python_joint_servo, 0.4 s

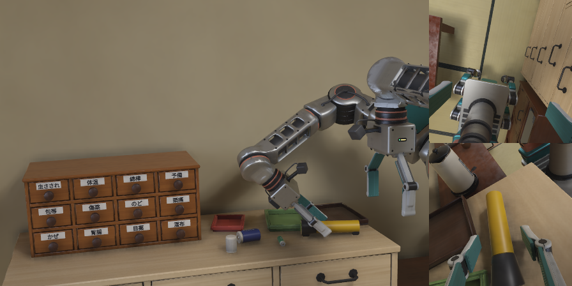R joints -42 132 30 89 -93 135 168, 408 -450 35, -72 5 -70, 24 96 -17, 68. L joints 136 5 -91 92 -89 111 -129, 417 -43 197, 0 0 -100, 0 -100 0, 144. Torso joints 209. Camera 1024 1124 570, -20 -96 -18, -98 20 -4
right.servo_j([-0.736, 2.302, 0.521, 1.561, -1.630, 2.348, 2.925])
right.gripper.move(0.068)
left.servo_j([2.372, 0.094, -1.580, 1.614, -1.562, 1.940, -2.245])
left.gripper.move(0.144)
torso.move(0.209)

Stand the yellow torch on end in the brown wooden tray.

right.servo_j([-0.737, 2.293, 0.522, 1.571, -1.629, 2.340, 2.936])
right.gripper.move(0.028)
